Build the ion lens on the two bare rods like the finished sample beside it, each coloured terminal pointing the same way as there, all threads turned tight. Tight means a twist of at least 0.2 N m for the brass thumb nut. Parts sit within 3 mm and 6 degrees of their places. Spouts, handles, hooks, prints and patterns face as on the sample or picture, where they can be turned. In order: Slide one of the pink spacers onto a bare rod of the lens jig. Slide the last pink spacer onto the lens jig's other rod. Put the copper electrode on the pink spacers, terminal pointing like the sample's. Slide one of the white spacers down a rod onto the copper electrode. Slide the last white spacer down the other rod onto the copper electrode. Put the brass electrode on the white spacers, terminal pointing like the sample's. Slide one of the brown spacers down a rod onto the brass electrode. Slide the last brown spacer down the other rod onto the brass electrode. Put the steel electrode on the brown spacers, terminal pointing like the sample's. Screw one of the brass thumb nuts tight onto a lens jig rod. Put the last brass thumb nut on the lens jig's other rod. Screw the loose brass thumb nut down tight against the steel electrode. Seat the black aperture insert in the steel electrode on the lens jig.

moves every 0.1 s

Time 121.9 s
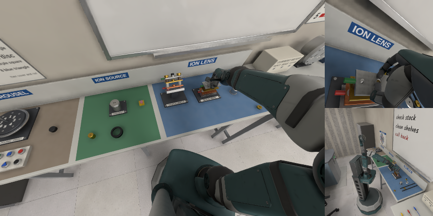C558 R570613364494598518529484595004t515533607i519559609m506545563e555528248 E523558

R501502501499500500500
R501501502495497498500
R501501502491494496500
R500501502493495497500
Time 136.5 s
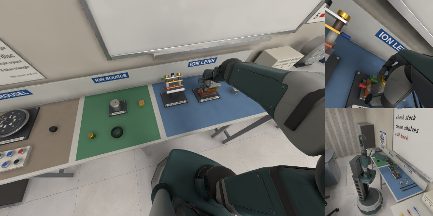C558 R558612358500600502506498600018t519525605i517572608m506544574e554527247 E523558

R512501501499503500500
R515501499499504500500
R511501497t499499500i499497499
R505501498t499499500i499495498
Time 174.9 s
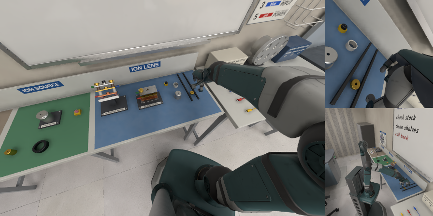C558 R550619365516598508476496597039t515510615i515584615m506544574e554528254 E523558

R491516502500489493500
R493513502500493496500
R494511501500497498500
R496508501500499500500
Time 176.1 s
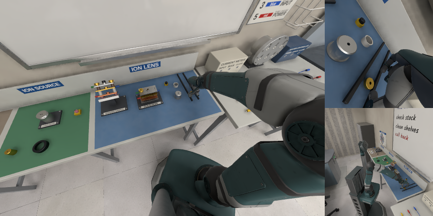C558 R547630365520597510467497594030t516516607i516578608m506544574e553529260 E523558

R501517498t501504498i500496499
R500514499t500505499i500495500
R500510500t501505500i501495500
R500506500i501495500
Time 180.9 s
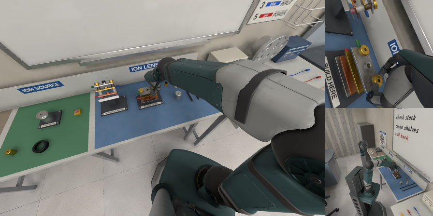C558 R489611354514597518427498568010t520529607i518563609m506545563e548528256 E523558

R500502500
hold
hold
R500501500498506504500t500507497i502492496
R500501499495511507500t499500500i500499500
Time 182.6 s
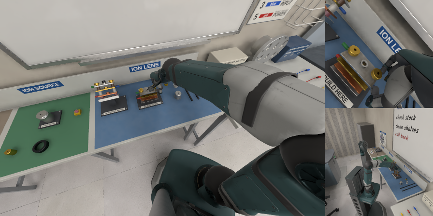C558 R492612352499600502453498588020t517523606i517573609m506543574e549528255 E523558

R491501523i500498499
R486501517500499500500
R490500500500498500500
R490499493500497500500
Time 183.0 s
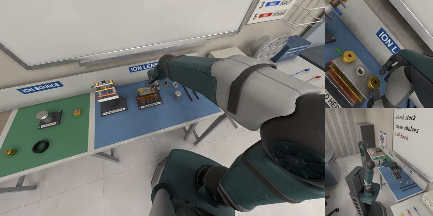C558 R488612356499600501451498587022t514521607i517571608m506544574e546529260 E523558

R488500495500497500500t504502499
R487500499t504504499
R489500498500498500500t502505498
R500500486
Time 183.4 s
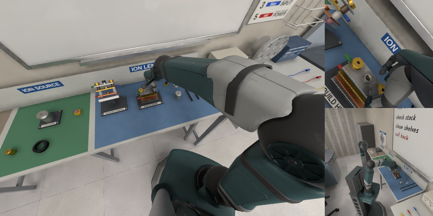C558 R484612354499600501448498585020t518522606i517571608m506544574e545529260 E523558

R512499474t500504498
R514499482500501500500t499500500
R510500500500502500500
R510501509500503500500t499498501
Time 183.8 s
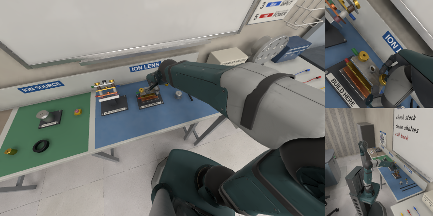C558 R489612349499600502449498586020t517524606i518573608m506544574e550528254 E523558

R514500507500503500500
R515501503499503500500
R512501503499503500500i499494499
R501501515i500493498
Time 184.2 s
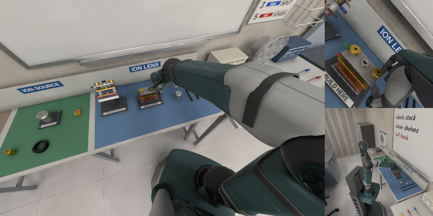C558 R493612352499600501453498588021t517523606i516573608m506544574e549528254 E523558

R490500525i501493498
R487501518500499500500i500498499
R490500501501498500500i500501501
R490499493501497500500i500502501
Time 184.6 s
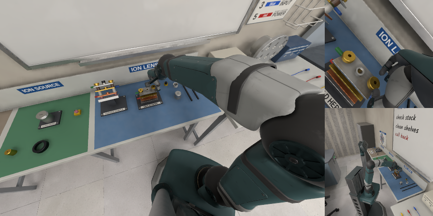C558 R488612356499600502451498587021t513521607i517570607m506544574e545529260 E523558

R487500494500497500500t504503499
R486500498500498500500
R489500499500498500500t504504498
R501500487t501504498
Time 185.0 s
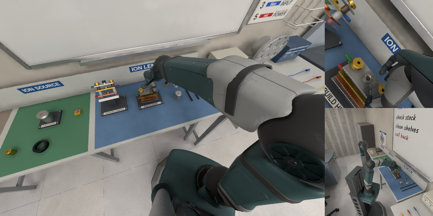C558 R484612354499600501448498585020t518522607i517570608m506544574e545529260 E523558

R512500475
R514499482500501500500t499501500
R511500499500502500500t499499501
R510501508500503500500t498498501
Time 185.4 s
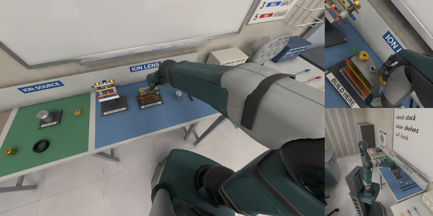C558 R489612349499600502449498586019t518524606i518573608m506544574e550528254 E523558

R513501508499503500500
R515501504499504500500t499499500
R513501503i499494499
R502500514500502500500i499494498
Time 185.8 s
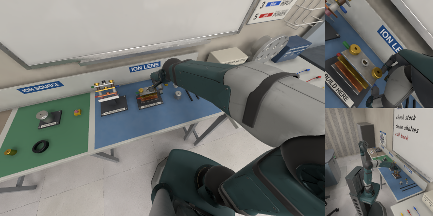C558 R493612351499600501452498588022t516522607i516574609m506544574e549528254 E523558

R489500526i500494498
R486501518500499500500i500498499
R490501500501498500500i500501500
R490499493501497500500t503503500
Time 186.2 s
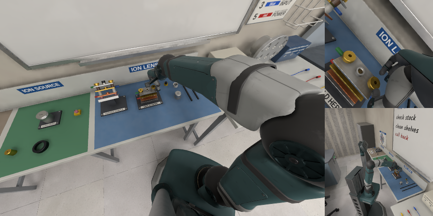C558 R488612356499600502451498587021t513521607i517570607m506544574e545529260 E523558

R488500495500497500500
R487500498500498500500t505504499
R488500499500498500500t504505498
R500500487t502505497
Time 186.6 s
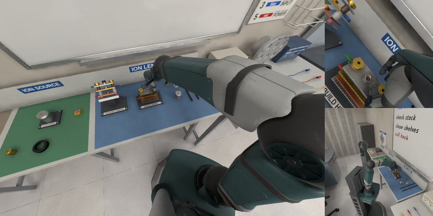C558 R484612354499600501448498585020t518523607i517571607m506544574e545529260 E523558

R513500475t501504498
R515499482500501500500t499500500
R510500499500502500500
R510501508500503500500t498498501
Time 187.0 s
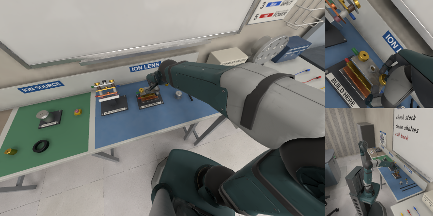C558 R489612349499600502449498586020t518524606i518573608m506544574e550528254 E523558

R512500507500503500500
R509501503i499496500
Ri500494499
Ri500493499
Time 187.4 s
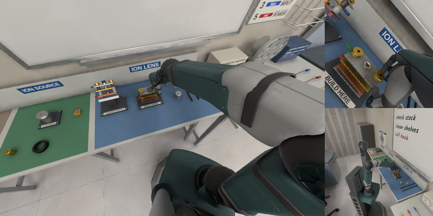C558 R491612351499600502451498587022t517523606i516575608m506544574e549528254 E523558

R502500499i500493499
Ri501492499
R503501499500501500500i501492498
R508501499500502500500i501491498
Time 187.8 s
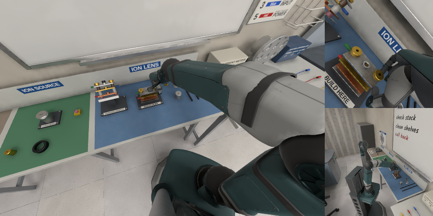C558 R492612351499600502452498588021t517523606i516574609m506544574e549528254 E523558

R507501504500502500500i501491497
R496501518
R487501524i501493498
R487500512500499500500i500501500
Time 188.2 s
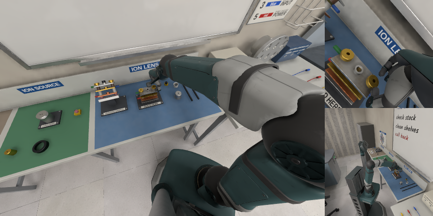C558 R490613357499600501453498588018t516522607i518566606m506544574e547529260 E523558

R491499497500498500500i499504501
R490499493500497500500i499505501
R487500496500497500500t505502499
R486500500500497500500t505503498
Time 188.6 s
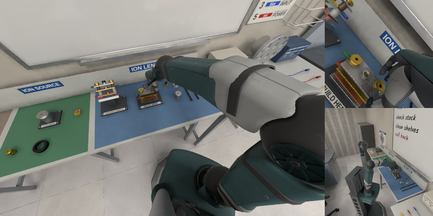C558 R486612355499600501449498586022t516520608i517570607m506544574e546529260 E523558

R491501496500498500500t503504498
R505500482t501504498
R514499475t500502499
R514499488500501500500t499500500
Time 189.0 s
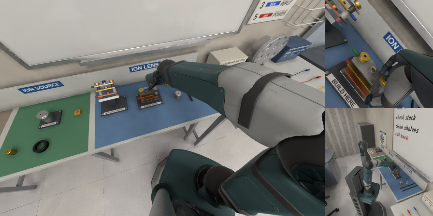C558 R487612349499600502448498585018t519524606i517570607m506544574e548528255 E523558

R509501503500502500500t498499501
R511501508499503500500i499499500
R515501506499504500500t499499500
R515502503500504500500
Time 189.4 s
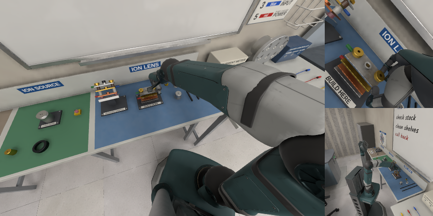C558 R491612350499600502451498587021t517524606i516576608m506544574e549528254 E523558

R510501506500503500500i500494499
R497500519i501493499
R487501525500500500500
R487501513500499500500i500499500
